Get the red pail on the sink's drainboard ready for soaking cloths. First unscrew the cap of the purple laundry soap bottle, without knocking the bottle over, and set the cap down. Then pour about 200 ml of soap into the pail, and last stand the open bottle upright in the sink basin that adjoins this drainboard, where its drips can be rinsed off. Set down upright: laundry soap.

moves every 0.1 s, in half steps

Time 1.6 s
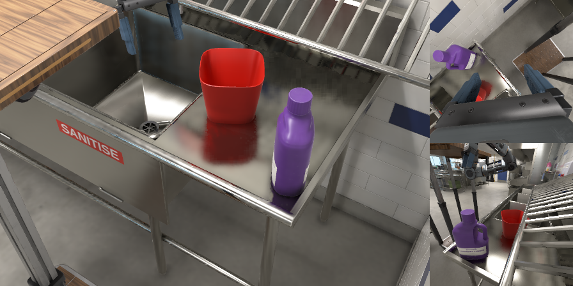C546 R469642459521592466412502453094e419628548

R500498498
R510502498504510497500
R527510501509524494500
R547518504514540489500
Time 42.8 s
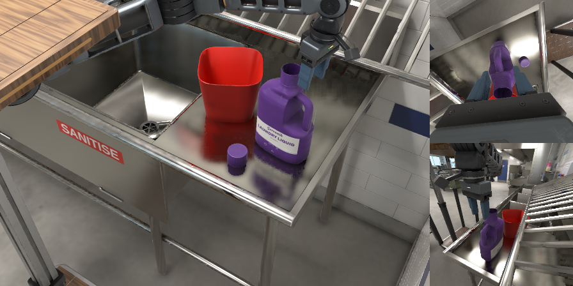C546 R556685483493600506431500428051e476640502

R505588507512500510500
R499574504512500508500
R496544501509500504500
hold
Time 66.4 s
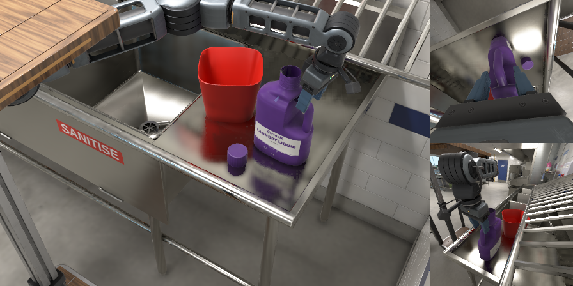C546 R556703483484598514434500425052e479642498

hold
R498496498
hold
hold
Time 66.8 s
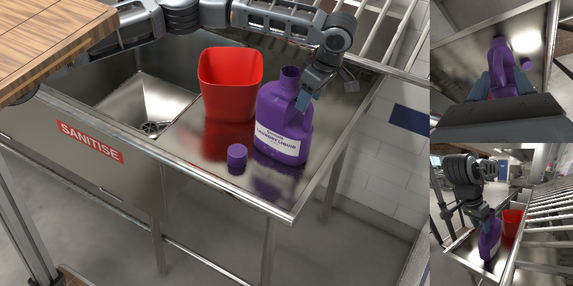C546 R556703483484598513434500425052e479642498

R498500500502500502500
R498518502507498507500
R497540505513494514497
R493554507516494520500
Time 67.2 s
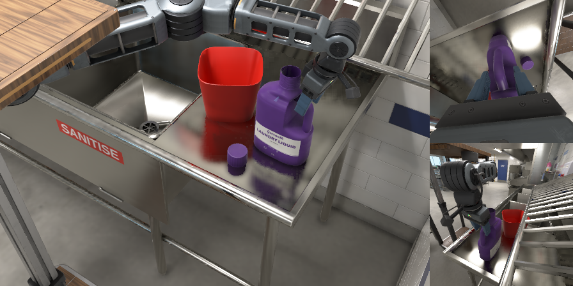C546 R556708484479596517436499423052e481645493

R490558512518496521500
R486552513518498519500
R484542511515498518494
R486530511512500512500
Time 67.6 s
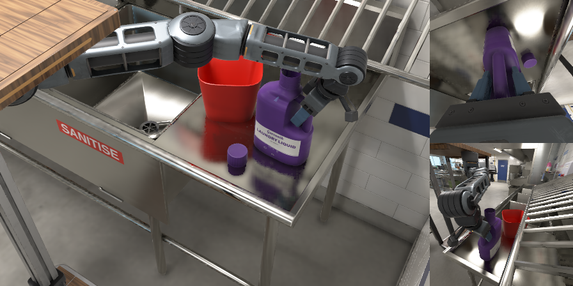C546 R554719486464589527438499422045e486654480

R487522506510500508500
R493508505
R496502501502500502500
hold
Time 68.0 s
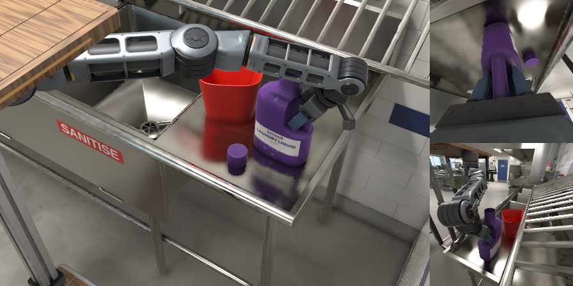C546 R553722487460587531438499422045e487657476

R496498501500500500460
R496498501500500500460
R496498501500500500460
hold
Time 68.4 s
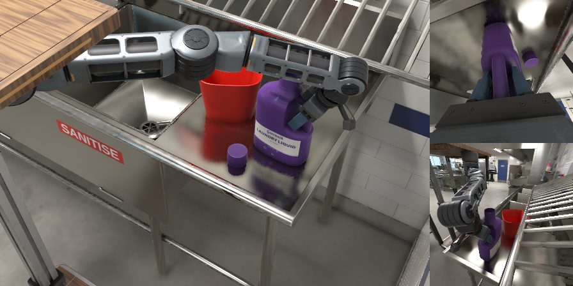C546 R553722487460586531438499422045e487658476

hold
R498498502502500498463
R496498501
hold
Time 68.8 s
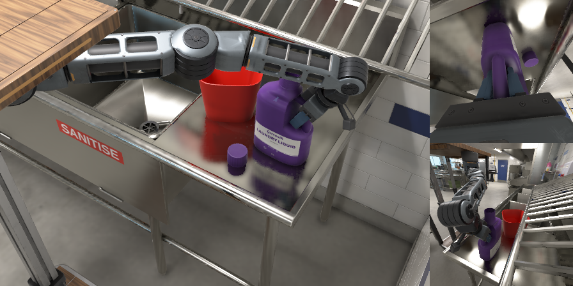C546 R553722487460587530438499422028e487657476

hold
hold
hold
hold
